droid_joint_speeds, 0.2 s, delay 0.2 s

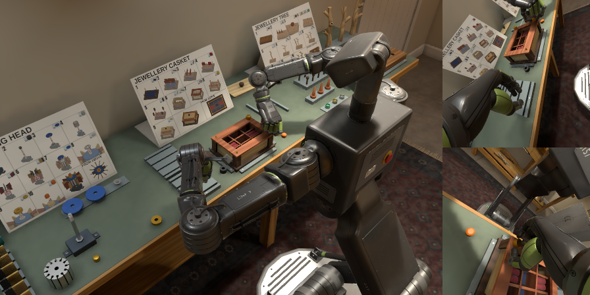R joints 88 25 -101 82 123 -90 -123, 416 -92 79, 5 10 -99, -99 10 -4, 14, tips 17 27 107, 17 67 107, 7 43 74, -10 40 66, -21 39 60. L joints 73 87 -81 126 95 -48 -15, 370 279 123, -1 -1 -100, -64 77 0, 13, tips 15 -33 124, 23 -61 125, 6 -61 126, -9 -40 66, -21 -39 59. Torso joints 394. Base. Camera -391 886 1125, 56 -50 -67, -67 -74 -1

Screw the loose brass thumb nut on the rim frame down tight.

[0.00, 0.00, 0.00, 0.00, 0.00, 0.00, 0.00, 0.87, 0.002, 0.016, -0.002, 0.003, -0.012, 0.000, 0.000, 0.000, 0.000, 0.000, 0.000, 0.000, 0.000, 0.000, 0.000, 0.00, 0.00, 0.00, 0.00, 0.00, 0.00, 0.00, 0.86, 0.000, 0.000, 0.000, 0.000, 0.000, 0.000, 0.000, 0.000, 0.000, 0.000, 0.000, 0.000, 0.000, 0.000, 0.000, 0.000, 0.000, 0.000, 0.00]
